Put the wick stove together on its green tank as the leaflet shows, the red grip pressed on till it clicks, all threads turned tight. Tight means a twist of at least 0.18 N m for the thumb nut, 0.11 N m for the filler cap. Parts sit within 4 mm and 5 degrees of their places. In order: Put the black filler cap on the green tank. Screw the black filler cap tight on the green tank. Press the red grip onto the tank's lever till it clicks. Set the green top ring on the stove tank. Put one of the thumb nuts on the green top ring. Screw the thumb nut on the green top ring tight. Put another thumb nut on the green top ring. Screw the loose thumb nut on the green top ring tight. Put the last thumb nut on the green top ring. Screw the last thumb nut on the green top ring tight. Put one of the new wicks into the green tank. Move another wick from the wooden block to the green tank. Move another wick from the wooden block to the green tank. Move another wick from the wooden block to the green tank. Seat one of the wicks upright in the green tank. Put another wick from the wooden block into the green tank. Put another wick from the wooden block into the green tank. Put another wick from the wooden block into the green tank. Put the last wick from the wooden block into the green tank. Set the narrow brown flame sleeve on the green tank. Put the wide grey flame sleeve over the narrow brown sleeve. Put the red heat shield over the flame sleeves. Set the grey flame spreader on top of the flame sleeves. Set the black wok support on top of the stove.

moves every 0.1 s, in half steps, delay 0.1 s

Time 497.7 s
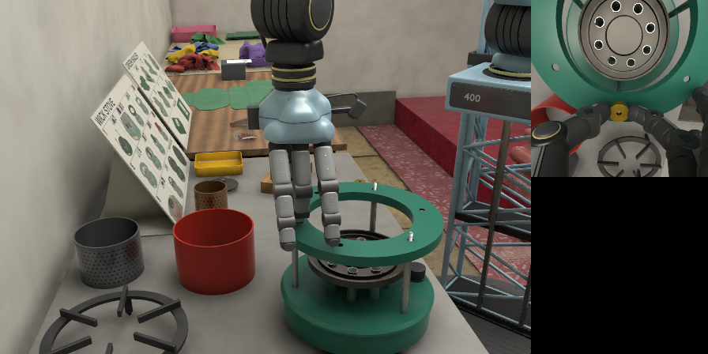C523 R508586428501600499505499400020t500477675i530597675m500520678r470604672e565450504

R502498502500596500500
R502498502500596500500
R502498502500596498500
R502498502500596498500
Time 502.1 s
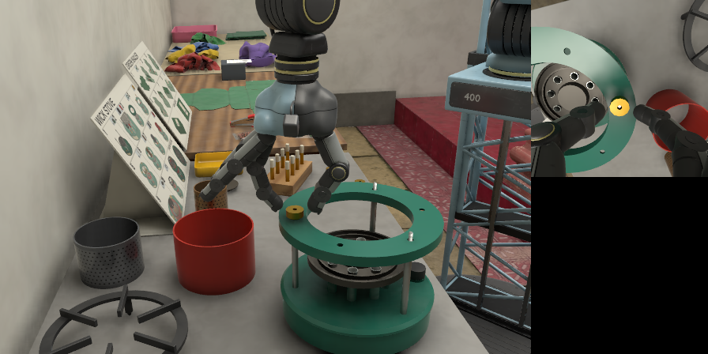C523 R508584428499600499400499509036t500469676i530625657m500528679r470624657e582446488

R500500500500400500500
R500500502498402500500
R500500502498402500500
R500500500500402500500
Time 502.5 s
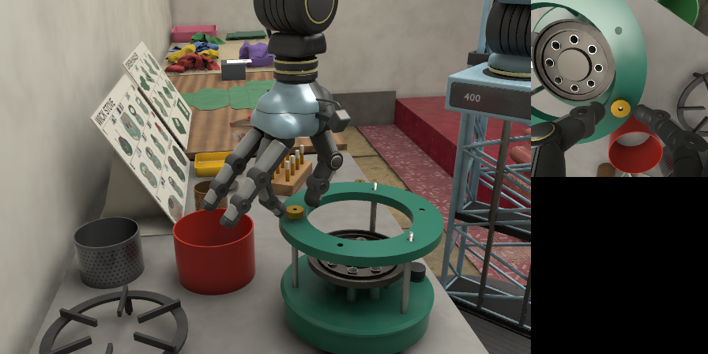C523 R508584428500600498419499441036t500469676i530625657m500528679r470624657e576446495

R500500500500402500500
R500500500500402500500
R500500502500402500500
R500500500500402502500
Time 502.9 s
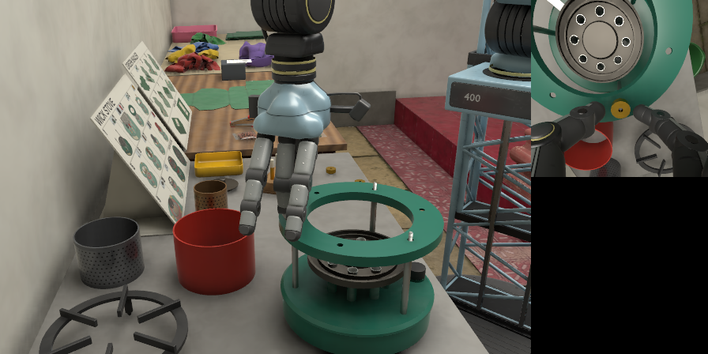C523 R508584428501600498477499403036t500469676i530625657m500528679r470624657e569447501

R500500500500402502500
R500500500500400500500
R500500500500402500500
R500500498500402500500
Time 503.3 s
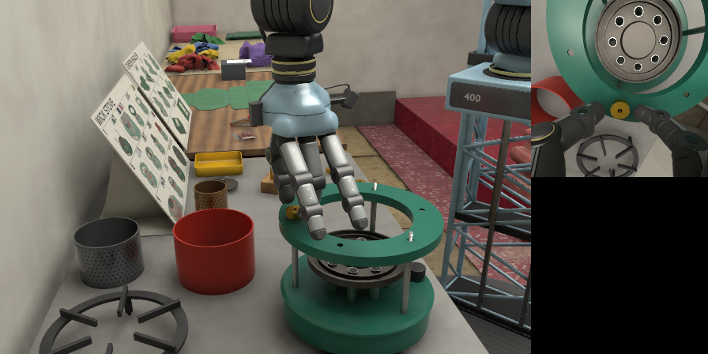C523 R508584428502600499547498412036t500469676i530625657m500528679r470624657e564449507

R500502498500402500500e465520531
R500506500500402500500
R498508500500402500500
R500508500500402500500
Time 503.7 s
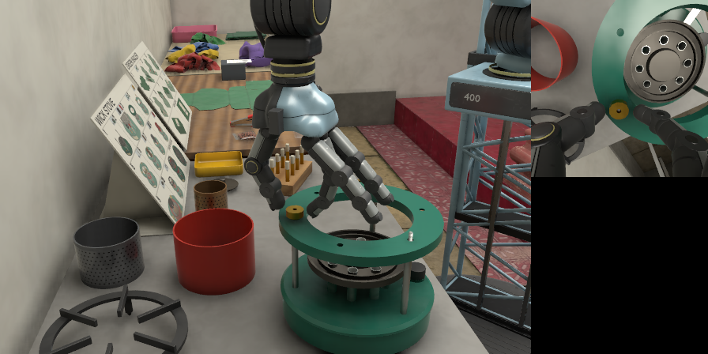C523 R508585428502600500593498463036t500469676i530625657m500528679r470624657e557453513

R500508498500408502500t500502500m500496499
R500506500500424502500t500506500m500494499
R500502500500446500500m500494500
R500500500500474500500m500495500
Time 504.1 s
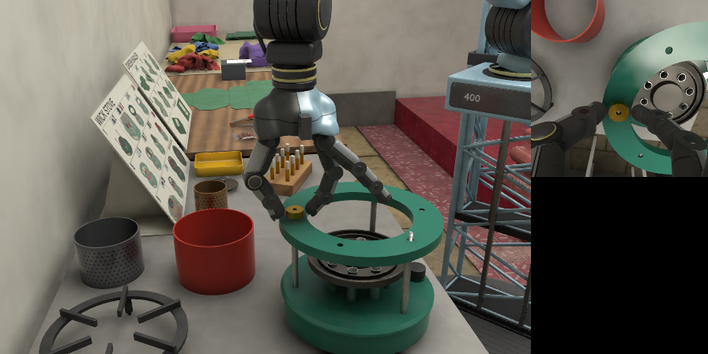C523 R508586428501600501597499523029t500472676i530625657m500524678r470624657e551457517

Rt500505500m500496500
R502500500500500500500t500501500m500498499
Rt500504498i500497503m500493497r500497503
R500500500t500509497i500493506m500486495r500493506
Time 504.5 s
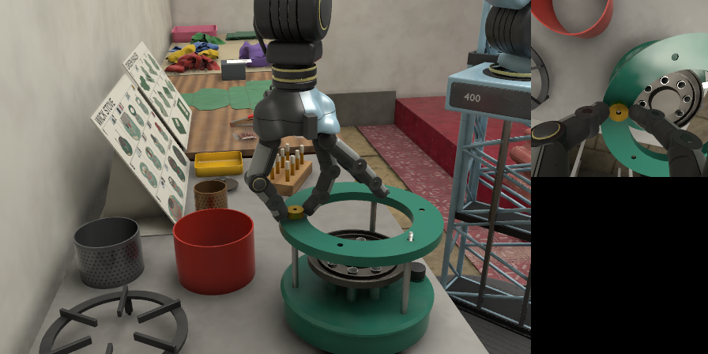C523 R508586428501600501595499530023t500475676i530625657m500521678r470624657e550458518

R500500500500512500500t500511496i500493506m500485494r500493506
R500498500500538500500t500511496i500492506m500484494r500492506
R500498500498564500500i500492506r500492506
R502498500498584500500i500492506r500492506
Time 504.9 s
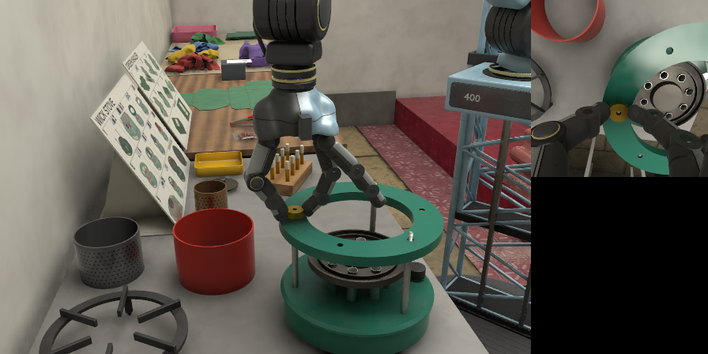C523 R508586428501600501599499513020t500476675i530616664m500520677r470616664e551457517

R502498500500594500500i500492505r500492505
R502498500500596500500i500492505r500492505
R500496500500596500500i500493504m500485495r500492505e526484476
R500496500500596500500i500493504r500492505
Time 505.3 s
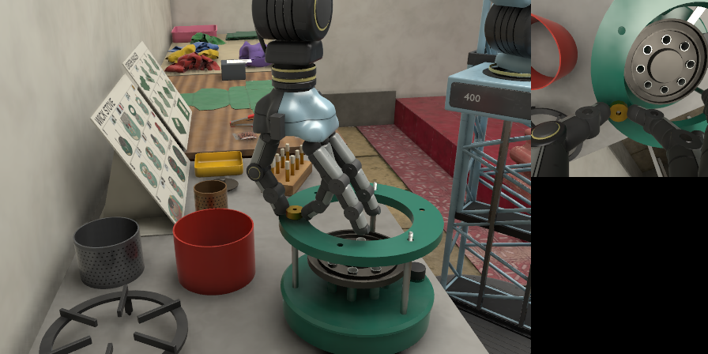C523 R508586428501600499586499449020t500476675i530606671m500519677r470606671e557453512

R500498500500596500500
R502498502500596500500i500495502r500496502
R502498502500594500500
R500498502500594500500i500496502m500484494
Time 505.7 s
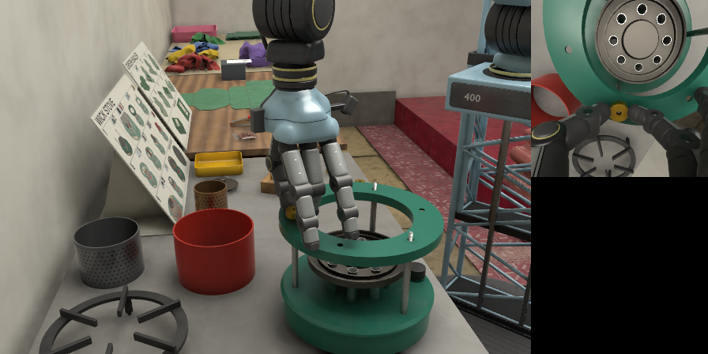C523 R508586428501600499534499406020t500477675i530599674m500520678r470599675e563450507

R502498502500596500500t500510497i500496502r500498500
R502498502500596500500
R502498502500596500500r500497501
R502498502500596500500
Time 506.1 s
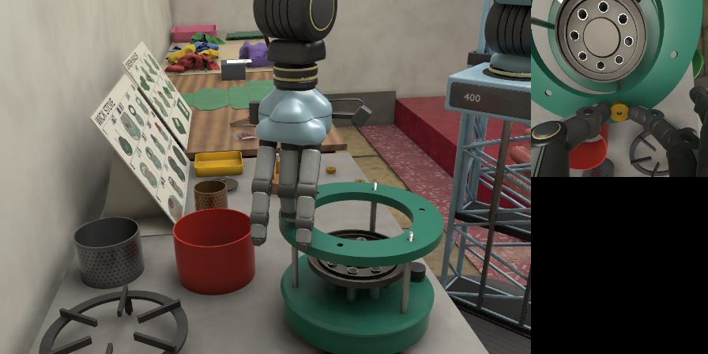C523 R508586428500600499467499406020t500477675i530595676m500520678r470596675e569448500

R502498502498596500500
R502498502498596498500
R502498502500596498500
R502498502500596498500
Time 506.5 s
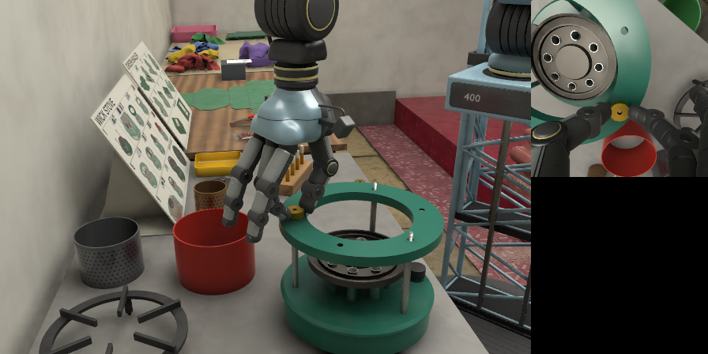C523 R508586428500600498414499449020t500478675i530595676m500521678r470595676e575447494

R502498502500594500500
R502498502500594500500
R502498502502596500500
R502498502500596498500
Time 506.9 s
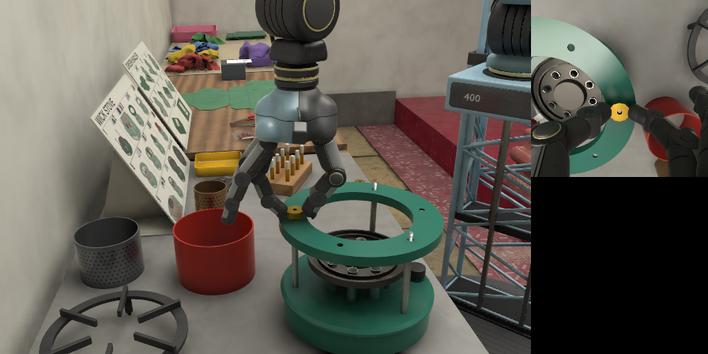C523 R508586428499600499401499515020t500478675i530595676m500521678r470595676e581447487

R502498502500596500500
R502500502500596500500
R504500501500596500500
R502500500500596498500
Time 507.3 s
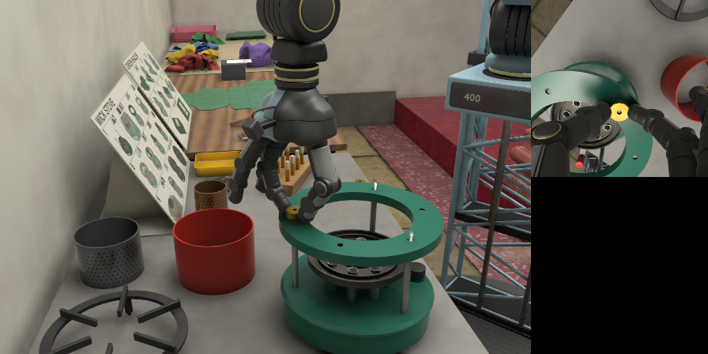C523 R507586428498600500427499569020t500477675i530595676m500520678r470595676e587448480

R504500501500596498500e523510471
R504500501500596498500
R504500501500594500500
R502500500500594500500
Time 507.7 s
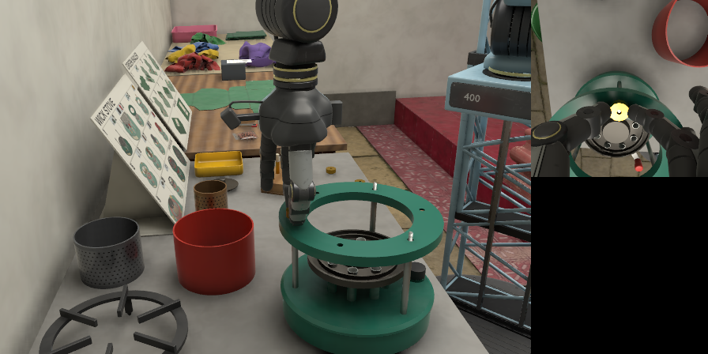C523 R507586428499600500497500600020t500477675i530595676m500520678r470595676e591450474

R502500498500592498500t500506498m500490496
R502500498500584498500t500501500m500498500
R502500498500566500500t500499500m500501500
R504500501500534500500
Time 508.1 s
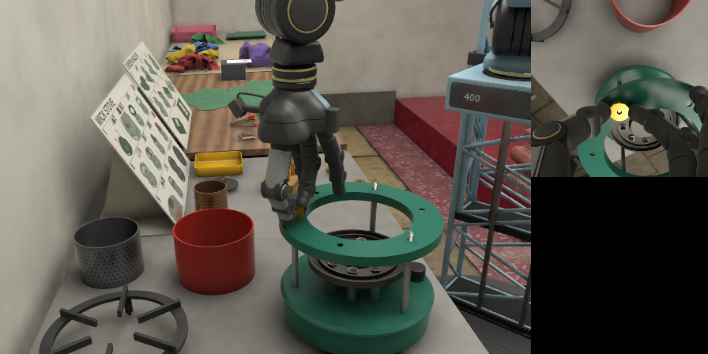C523 R507586428500600501556500583022t500477676i530595676m500521678r470595676e596453468

R502500500500510500500t500499500
Rt500499500m500501500
Rt500496500m500504500
Rt500493500i500513493m500507500r500513493
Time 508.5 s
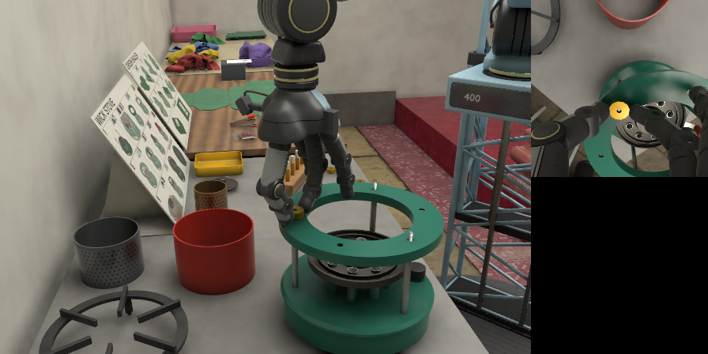C523 R508586428500600501564500577025t500475676i530595676m500523678r470595676e598454466

Rt500495500i500517491m500505500r500520489
Ri500520487r500520488
R500498502500490500500i500516489r500516489
R500494502502474500500i500513490r500511491
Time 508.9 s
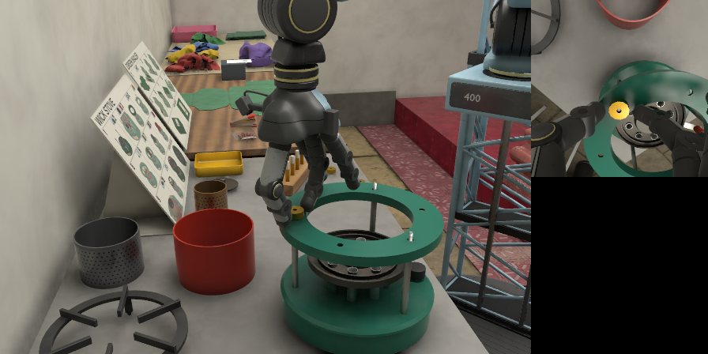C523 R508586428500600501563500578035t500470676i530613666m500528678r470615665e598454466

R498490502502448500500
R500490500500422500500i500504496r500504496
R500494502500406500500
R500496502500402500500
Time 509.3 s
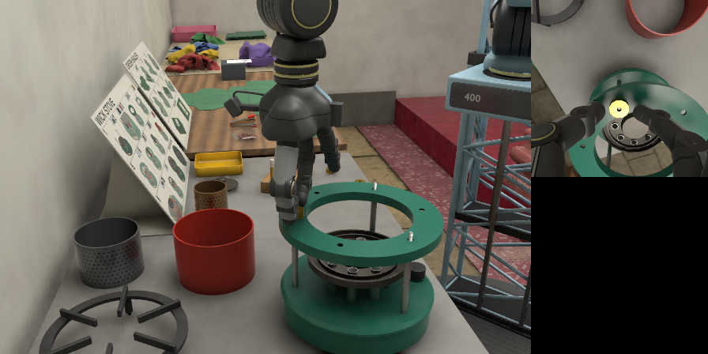C523 R508585428499600501525499597036t500469676i530623658m500528678r470623658e596452470

R500498500500402500500
R500500502500400500500
R500498502500400500500
R500498502500402502500
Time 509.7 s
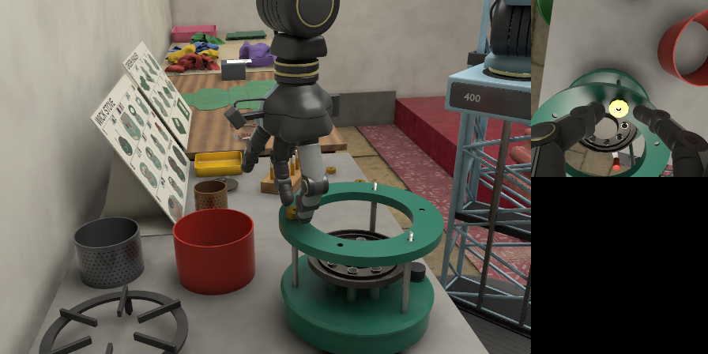C523 R508584428499600501455499589036t500469676i530624657m500528678r470624657e591449477

R500500500498402502500
R502500500498402500500
R500498502500402500500
R500498502500402500500
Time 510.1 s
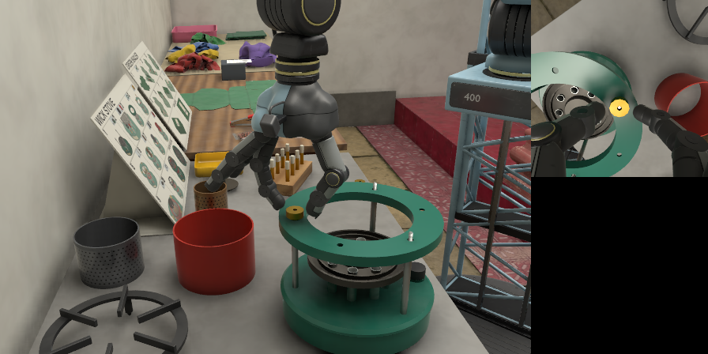C523 R508584428499600499408499538036t500469676i530624657m500528678r470624657e585447484

R500500500500402500500
R500500502500402500500
R500500500500402500500
R500500500500402500500
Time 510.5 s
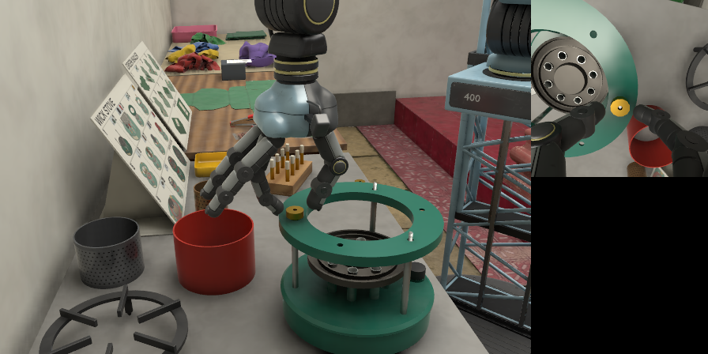C523 R508584428499600499405499469036t500469676i530624657m500528678r470624657e579446491

R500500500500402500500
R500500500500402500500e464504539
R500500500500402500500
R500500502500402500500
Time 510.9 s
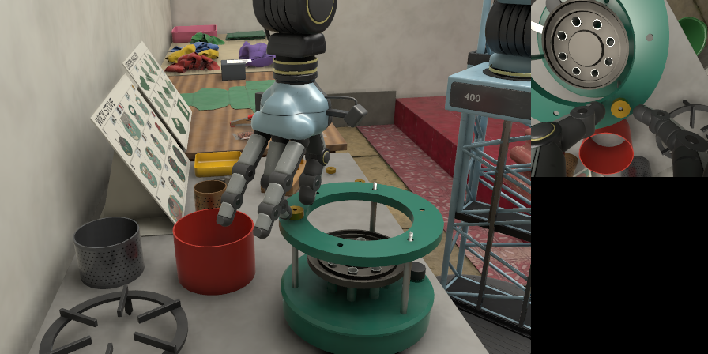C523 R508584428500600498449499414036t500469676i530624657m500528678r470624657e573447498

R500500500500402500500
R500498500500402500500
R500500500500402500500
R500502500500402500500
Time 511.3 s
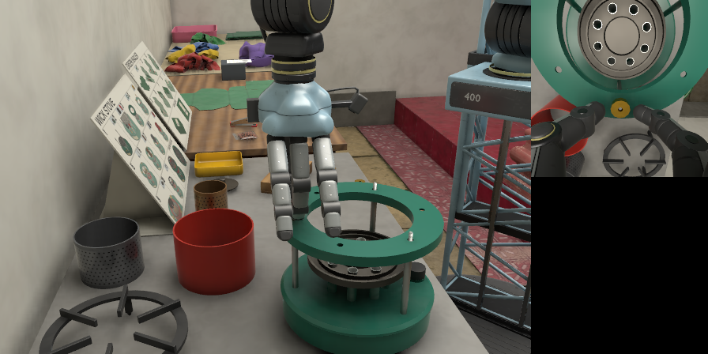C523 R508584428501600499517499401036t500469676i530624657m500528678r470624657e566448504

R500500500500402500500
R500500500500402500500
R500502500500402500500
R500506498500402500500
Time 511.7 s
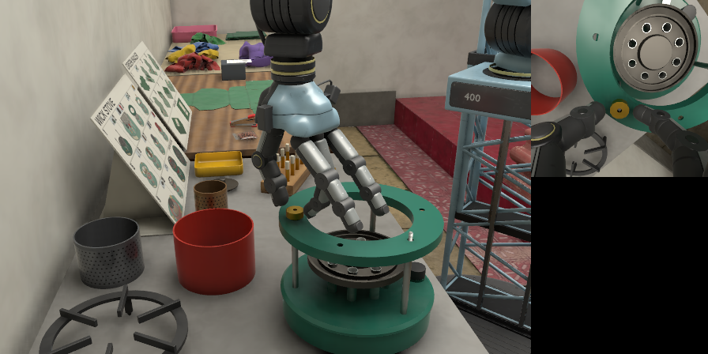C523 R508584428502600500577499437036t500469676i530624657m500528678r470624657e560451510

R498508498500402500500
R500510500500402500500t500501500m500499500
R500508500500412500500t500504500m500496500
R500504500500430500500t500505500m500494500
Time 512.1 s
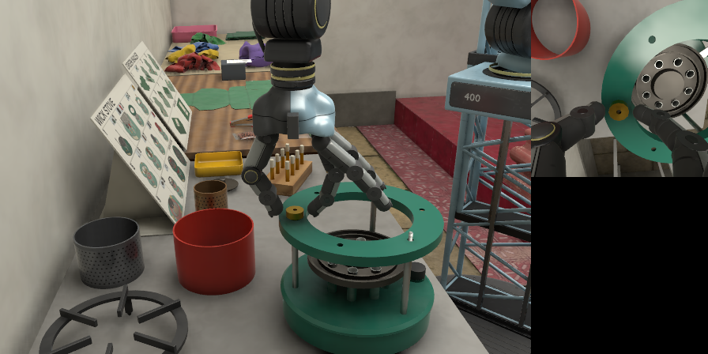C523 R508586428502600501600498502035t500470676i530624657m500528678r470624657e553455515

R500500500500456500500t500505500
Rt500505500m500494500
R500500500500496500500t500505500
Rt500503499m500495498
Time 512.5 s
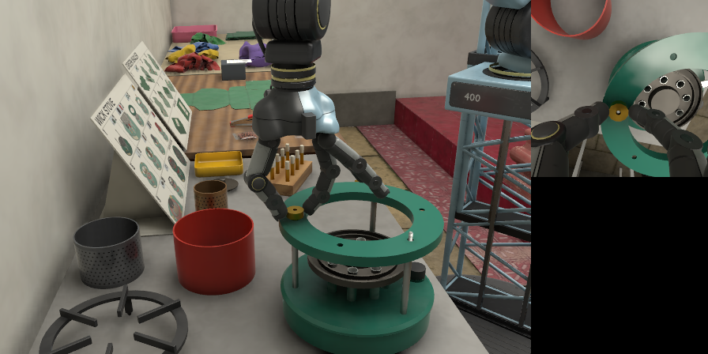C523 R508586428501600501596498529024t500475676i530624657m500521678r470624657e550458518

Rt500511496i500496504m500482493r500496503
R502500500498520500500t500520491i500494505m500468484r500494505
R502500498498546502500t500528486i500493506m500458476r500492506
R502500498500572502500t500528487i500492506m500458476r500492506
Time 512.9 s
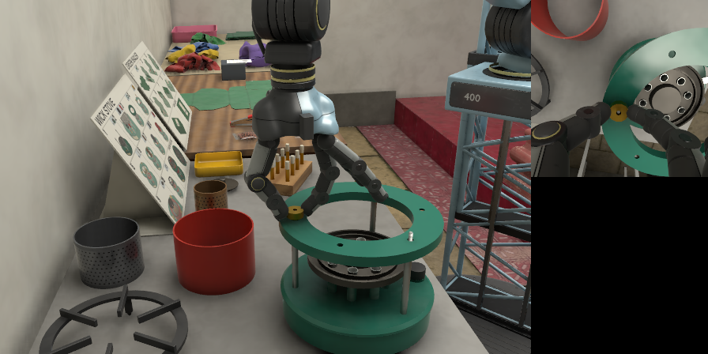C523 R508586428502600500598498520019t500477675i530620661m500519677r470620660e551458518

R502498498500588500500t500529486i500492506m500457475r500492506e524484477
R502498498500596500500i500492506r500492505
R500498498498596500500i500492505r500492505
R500498498500596500500i500492505r500492505
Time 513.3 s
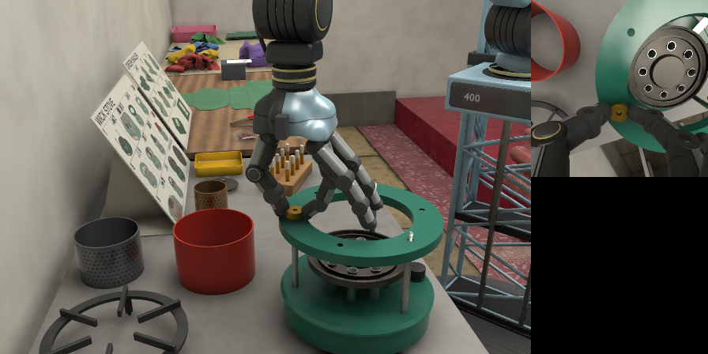C523 R508586428501600500591499459018t500478675i530611668m500519677r470610667e556454513

R500498498500596500500i500492505r500494504
R500500500500596500500i500492505r500494504
R502498500498596500500i500492504r500493504
R500500500498596500500i500495502r500493504
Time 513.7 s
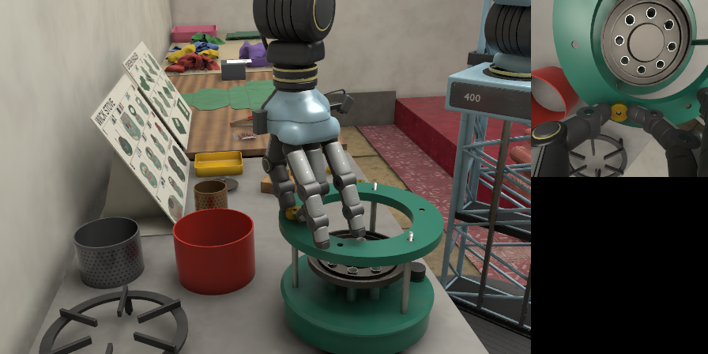C523 R508586428500600499544499410018t500478675i530601674m500519677r470602672e562451507

R500500500500596500500i500497501r500493503
R502500500500596500500t500528487i500497501
R502500502500596500500
R502500502500596498500
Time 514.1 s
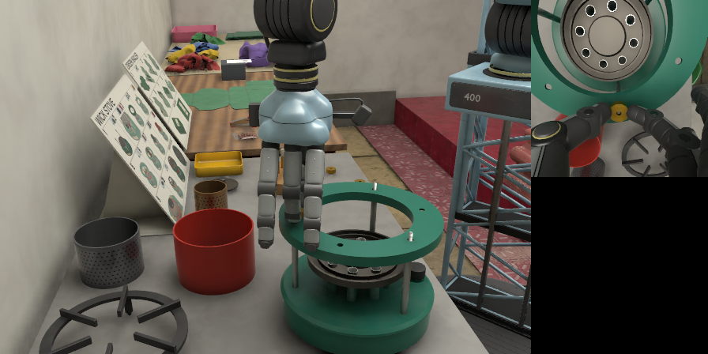C523 R508586428500600499476499403018t500478675i530596676m500519677r470595676e568448500

R502500502500596498500
R502500502500596500500
R502502502500596500500
R502502502500596500500
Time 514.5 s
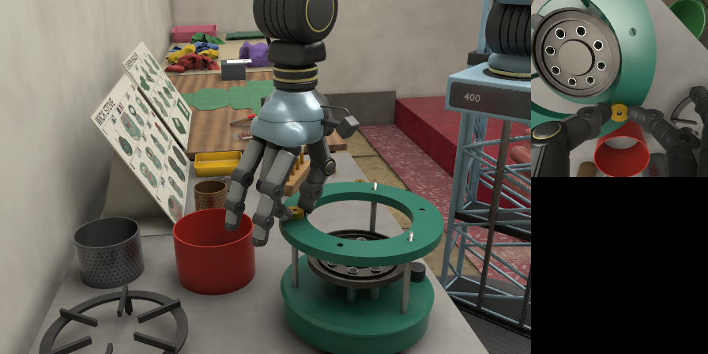C523 R508586428500600499420499441018t500478675i530595676m500519677r470594676e574447494

R502502502500596500500
R502502502500596500500
R504502503500596500500
R504502503500586500500
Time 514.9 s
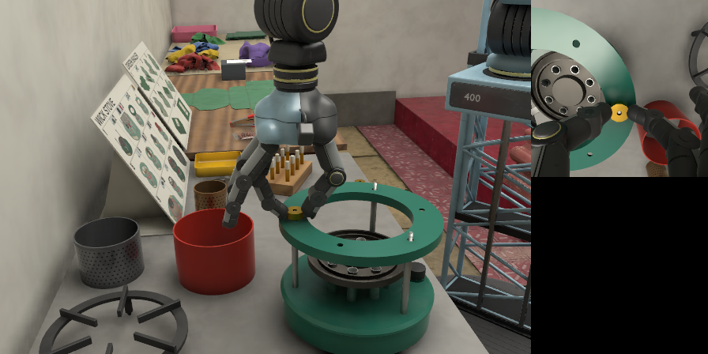C523 R507586428499600499400499506018t500478675i530595676m500519677r470594676e580447487

R504502503500570500500
R504502503500554498500
R504502503500544498500
R504502501500538500500
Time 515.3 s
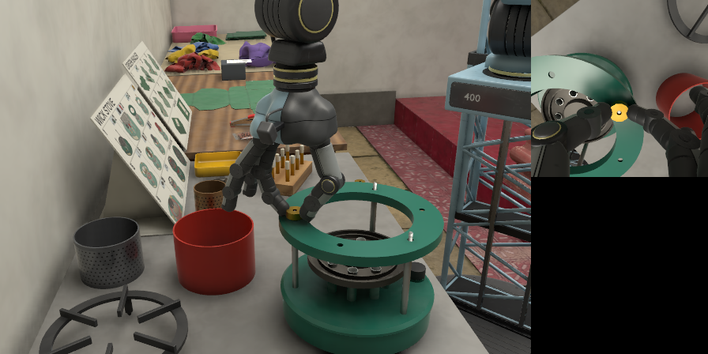C523 R507586428499600499414500552018t500478675i530595676m500519677r470594676e585448482

R504502501500538500500
R504502501500538500500
R504502501500538498500
R504502501502538498500e505504491
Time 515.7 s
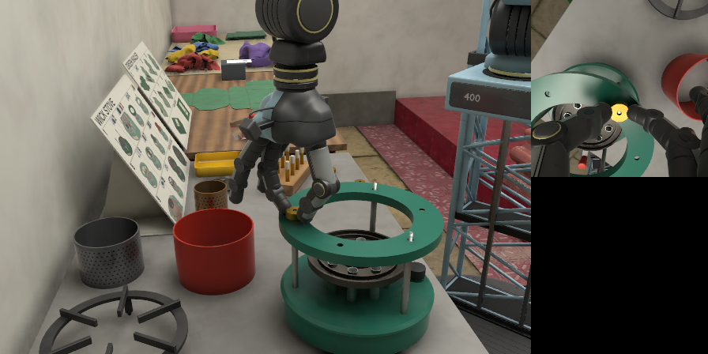C523 R507586428499600499432500573018t500478675i530595676m500519677r470594676e587449480

R504504501502538498500
R504502501500536500500
R504502501500536500500
R504502501500538500500
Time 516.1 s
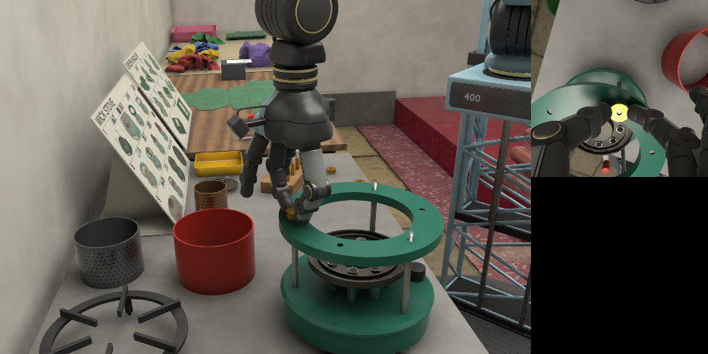C523 R507586428499600500454500589018t500478675i530595676m500519677r470594676e588449477

R504504499500538498500
R504504499500538498500
R504502499500538500500
R504502499500538500500
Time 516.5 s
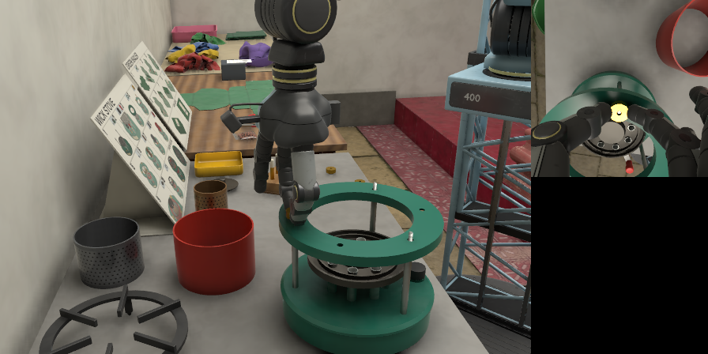C523 R507586428499600500481500598018t500478675i530595676m500519677r470594676e591450475

R504504499500538500500
R504504499500538498500
R504504499500538498500
R504504499500538498500
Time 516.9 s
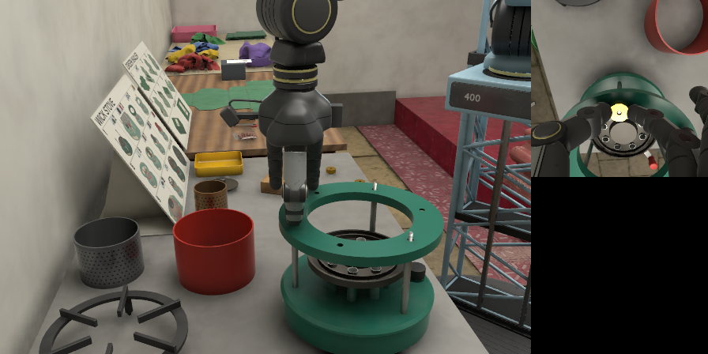C523 R507586428499600500508500600018t500478675i530595676m500519677r470594676e593451472

R504504499500540500500
R504504499500534500500
R504504499500522500500
R504504499500514498500
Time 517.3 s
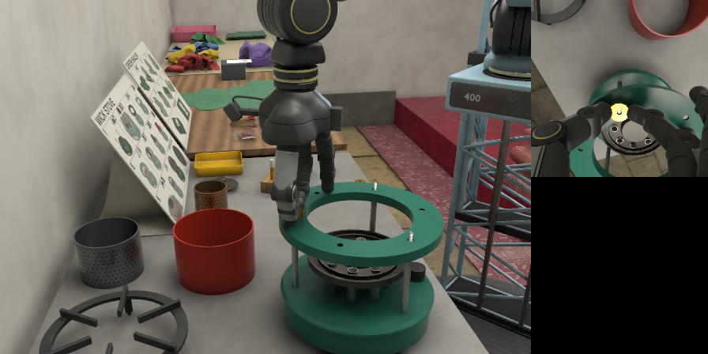C523 R507586428499600500533500594018t500478675i530595676m500519677r470594676e595452469

R500500500500496500500
hold
hold
hold
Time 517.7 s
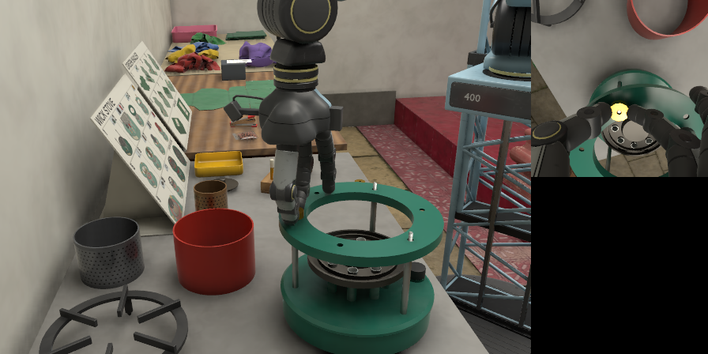C523 R507586428499600500532500595018t500478675i530595676m500519677r470594676e595452469

hold
R500502500500514500500
R500504500500526500500
R500504500500520500500
hold
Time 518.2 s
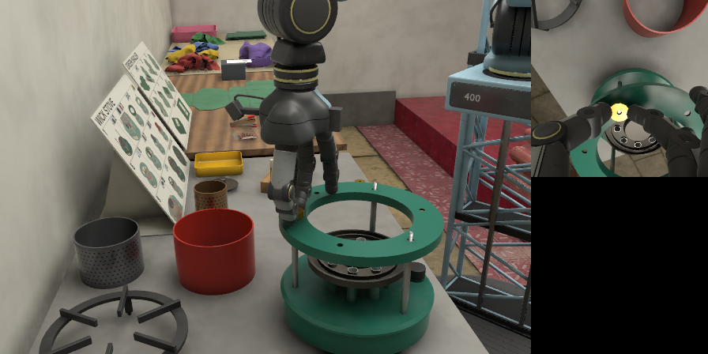C523 R507586428499600500540500591018t500478675i530595676m500519677r470594676e596453468

hold
R500502500500498500500t500521491m500466483
R500502500500494500500t500507498m500487496
Rt500499500m500499500
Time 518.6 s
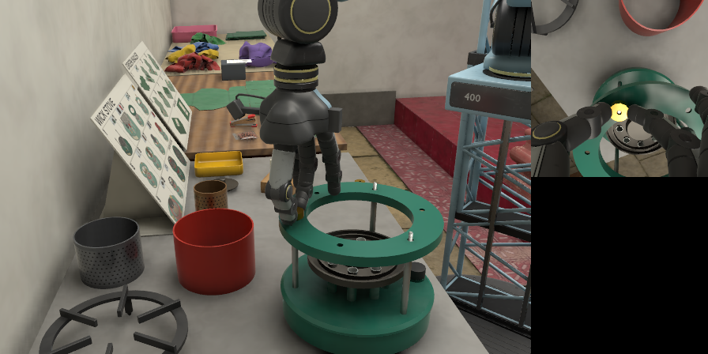C523 R507586428499600500542501591018t500478675i530595676m500519677r470594676e596453468

Rm500501500
R500502500
Rt500499500
Rt500497500i500502499m500502500r500502499
Rt500494500i500511494m500505500r500511495
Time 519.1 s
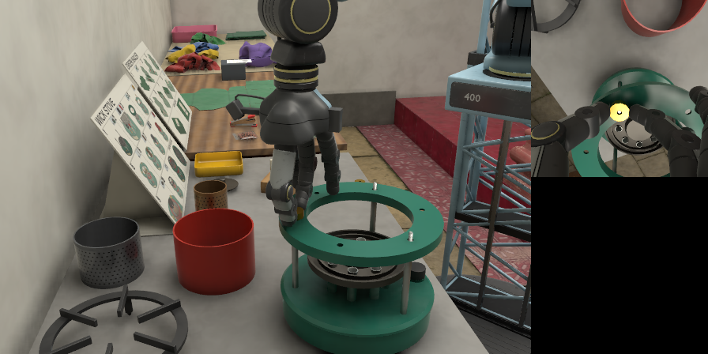C523 R507586428499600500540501591023t500476675i530595676m500522678r470594676e596453469

Rt500493500i500517491m500507500r500516491
Rt500496500i500517490m500507500r500520488
R500494500i500514490m500506500r500517488
R500480500t500499500i500512491m500506500r500513491
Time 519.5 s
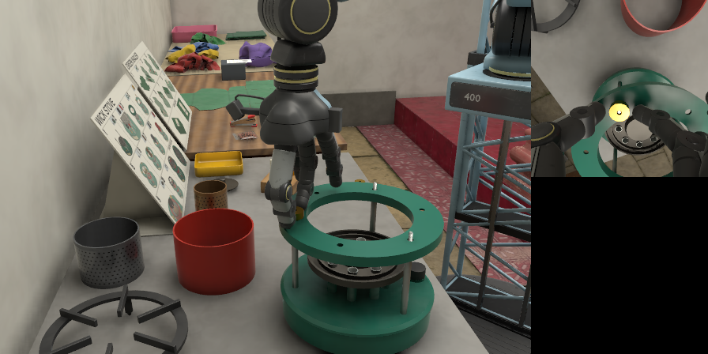C523 R507586428499600500541500591035t500470675i530612667m500528678r470613666e596453468

R501464504500496500500t500499501i500510493m500502501
R504450513500490500500m500499501r500505496
R506446527500484500500i500502498m500498500
R508458542500474500500i500501499r500502498
